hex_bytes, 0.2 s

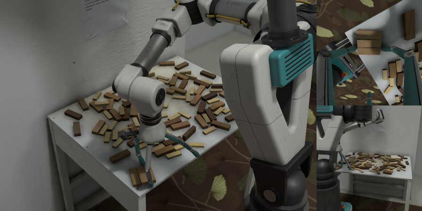R -2 867 857, 6 100 2, 22 -3 98, 147, tips 0 -52 200, 43 25 200, -119 69 177. Base. Camera 881, 1 59 81, 100 -1 0

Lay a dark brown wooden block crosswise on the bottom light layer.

8008008008008008002C1800800800800800800800800800800800800
